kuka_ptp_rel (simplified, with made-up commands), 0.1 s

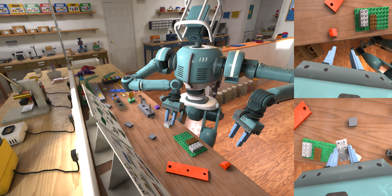R joints 74 19 -86 122 -122 102 106, 361 -20 85, 32 -3 -95, -11 -99 -1, 30. L joints 38 88 -45 131 -94 67 -6, 355 299 99, 21 -25 -95, -75 -66 1, 43. Torso joints 438. Base. Camera 983 290 583, -72 -53 -45, -57 82 -6

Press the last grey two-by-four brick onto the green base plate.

R: PTP_REL {A1 2.31, A2 -4.81, A3 -2.79, A4 -4.59, A5 2.45, A6 -1.05, A7 7.42}
R: GRIP(1.1)
L: PTP_REL {A1 0.06, A2 -0.02, A3 0.05, A4 0.03, A5 0.04, A6 0.10, A7 0.05}
